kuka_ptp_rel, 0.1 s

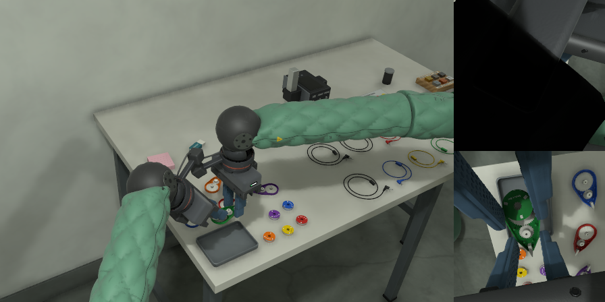R joints 90 15 -90 80 -91 90 154, 860 92 116, 0 -1 -100, 100 1 0, 26. L joints 69 45 -65 92 108 -68 133, 859 140 135, 3 -72 -70, -100 -5 1, 27. Torso joints 548. Camera 265 591 873, 62 -49 -62, -60 -80 4

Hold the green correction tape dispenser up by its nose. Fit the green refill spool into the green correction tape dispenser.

R: GRIP(14.9)
L: PTP_REL {A1 0.03, A2 -0.22, A3 -0.04, A4 -0.06, A5 -0.13, A6 0.06, A7 0.15}
L: GRIP(22.7)
